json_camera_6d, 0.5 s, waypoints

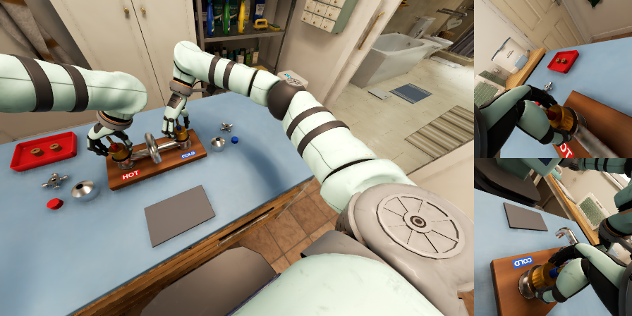R -187 -89 516, -8 60 79, -51 66 -55, 47, tips 13 9 105, 20 69 105, 6 70 105. L -344 -24 454, -8 60 79, 97 -15 21, 48, tips 13 -9 105, 20 -69 106, 5 -70 105. Base. Camera 465, 8 -60 -79
{"right": {"position": [-0.187, -0.089, 0.516], "rotation": [0.855, 0.452, -0.254, -0.512, 0.659, -0.551], "gripper": 0.047, "thumb": [0.013, 0.009, 0.105], "index": [0.020, 0.069, 0.105], "middle": [0.006, 0.070, 0.105]}, "left": {"position": [-0.344, -0.024, 0.454], "rotation": [-0.248, -0.784, 0.569, 0.966, -0.152, 0.211], "gripper": 0.048, "thumb": [0.013, -0.009, 0.105], "index": [0.020, -0.069, 0.106], "middle": [0.005, -0.070, 0.105]}, "base": [0.000, 0.000, 0.000]}

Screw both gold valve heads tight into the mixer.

{"right": {"position": [-0.186, -0.089, 0.517], "rotation": [0.854, 0.452, -0.257, -0.514, 0.659, -0.549], "gripper": 0.036, "thumb": [0.013, 0.015, 0.105], "index": [0.020, 0.064, 0.105], "middle": [0.006, 0.065, 0.105]}, "left": {"position": [-0.344, -0.024, 0.454], "rotation": [-0.245, -0.783, 0.571, 0.966, -0.149, 0.210], "gripper": 0.039, "thumb": [0.013, -0.013, 0.105], "index": [0.020, -0.065, 0.106], "middle": [0.005, -0.065, 0.105]}, "base": [0.000, -0.001, 0.000]}
